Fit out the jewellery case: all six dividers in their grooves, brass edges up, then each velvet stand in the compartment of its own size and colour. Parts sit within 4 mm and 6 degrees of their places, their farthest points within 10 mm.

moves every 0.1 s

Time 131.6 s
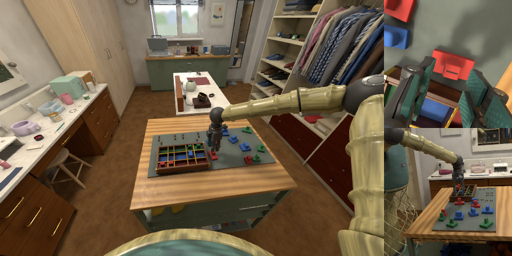C539 R533653393500600501526501403042e622540336

R505511497
R501505499
hold
hold
hold
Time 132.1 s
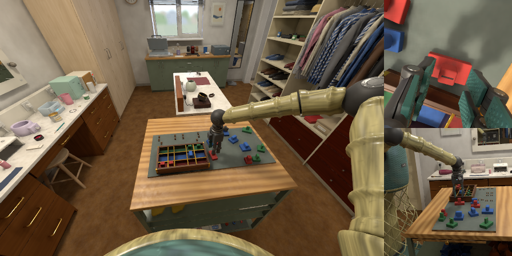C539 R534655393500600500526500403042e623542335

R500504500500499500494
R500508500500499499500
R500509500
R500508500
R500508500
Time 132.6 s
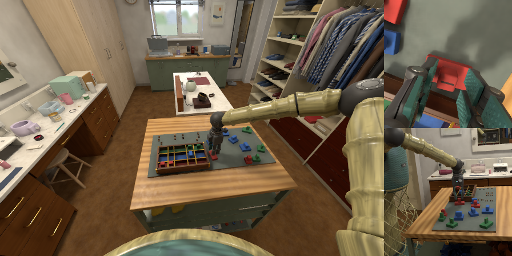C539 R534659393501600500527500404036e622543336

R499507500
R499506500
R499504500
hold
hold
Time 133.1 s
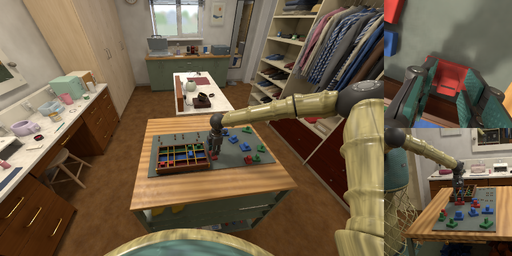C539 R534661393501600500527500404036e621545337

R500500499500500500464
hold
hold
hold
hold
hold
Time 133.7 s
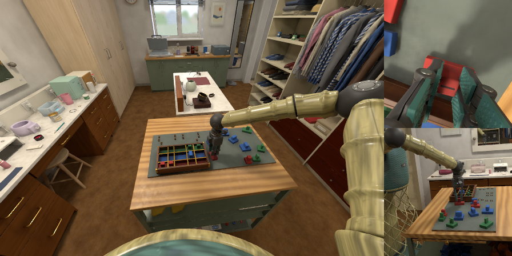C539 R534661393501600500527500404023e622545337

R499491500
R499482500
R497469499
R493461497
R483458493500496500500
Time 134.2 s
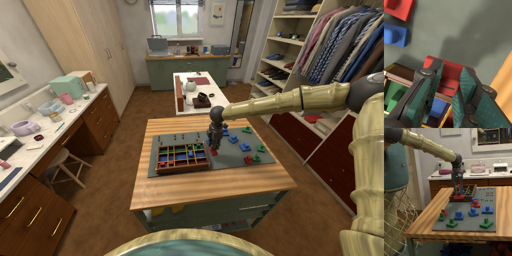C539 R532647392501600501527501404023e622538335

R473463489500491500500
R468474487500482500500
R467485487499473500500
R468492487499469500500
R469495488500469500500
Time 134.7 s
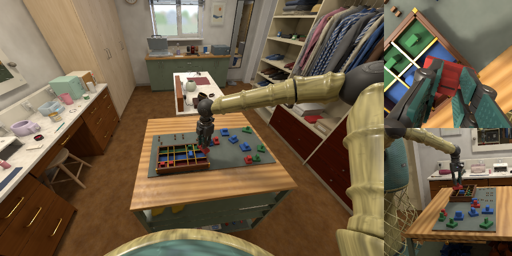C539 R517637386501600501561500420023e615533337

R469498487500469500500
R468499487500468500500
R469502488500468500500
R469503488500468500500
R470506487499469500500
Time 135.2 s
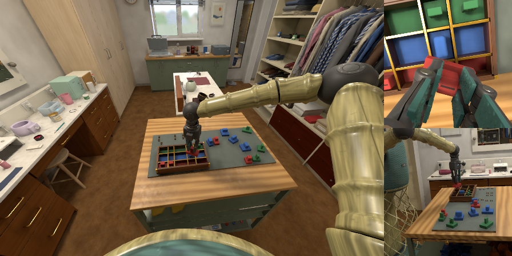C539 R499637378501600501597499474023e605535343

R469507487500469501500
R468510487500472501500
R469512487500478500500
R477514491500487500500
R487513495
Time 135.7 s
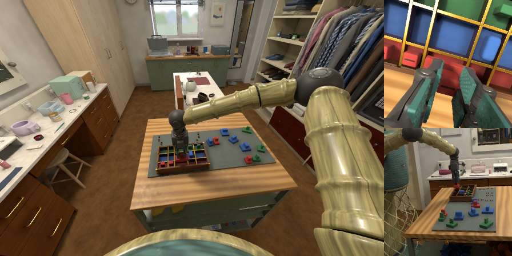C539 R484643372501600501599499513023e593540349

R496508497
R500502499500500500500
hold
hold
R499502501
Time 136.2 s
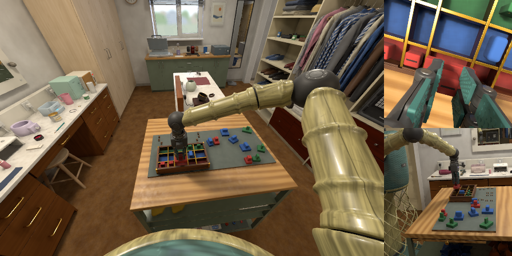C539 R484645372501600501599499513023e592541350

R500505501501499500500
R500508500
R500510499
R500510500
R500509500
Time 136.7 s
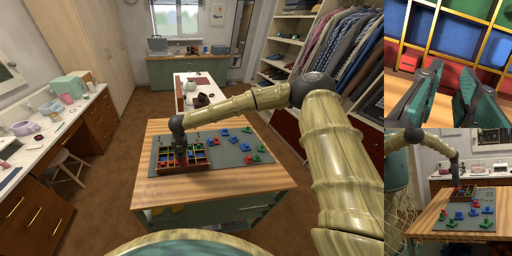C539 R484649372501600502599499514023e591543350

R500508500
R499509500
R499511500
R500512500
R500512499
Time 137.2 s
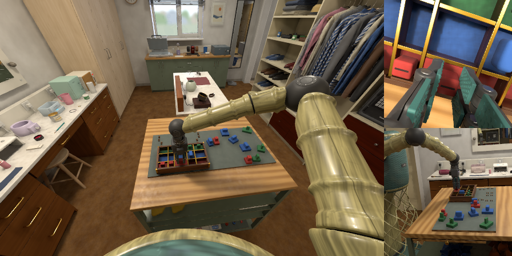C539 R483655372501600502599499514023e590547352

R500511499
R500508500
R500505500
R500503500
hold
hold
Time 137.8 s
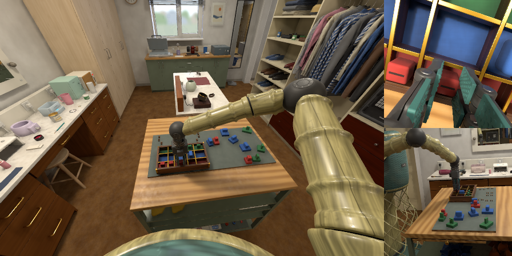C539 R483658372501600502599499514023e589549352

R500501499500500500510
R500501499500500500509
hold
hold
hold
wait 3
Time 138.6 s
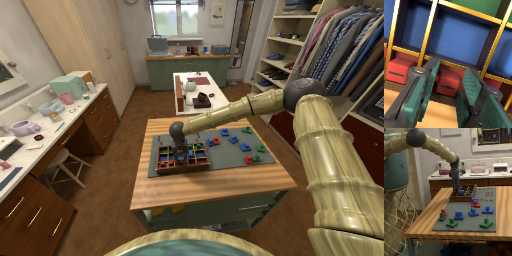C539 R483659372501600502599499514032e589549352

R500495501
R501487502
R508478508
R519473518500499500500
R529475529500498500508
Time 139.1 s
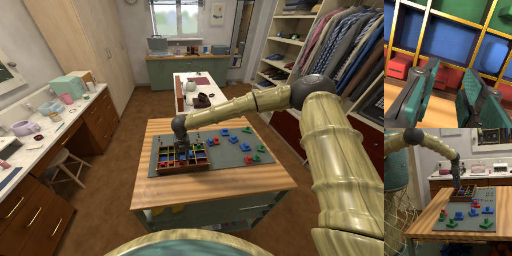C539 R486652375501600502599499514032e594544350

R535481535500497500500
R537488538500496500500
R538492539500495500500
R538496539500495500500
R539500539500496499500
